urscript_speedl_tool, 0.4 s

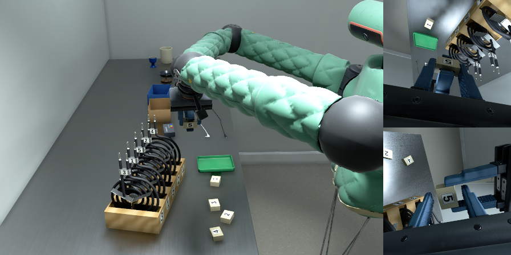R -15 505 1147, 8 50 -86, 4 -87 -50, 50. L -15 497 1135, -4 87 50, -100 0 -9, 40. Camera 795, -1 42 91, 100 2 0

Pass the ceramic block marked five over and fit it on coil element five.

speedl(in_tool([-0.002, 0.001, -0.015, -0.01, -0.01, -0.01]), a=5) # right
rq_move(134) # right
speedl(in_tool([0.000, 0.000, 0.000, 0.00, 0.00, 0.00]), a=5) # left
rq_move(255) # left
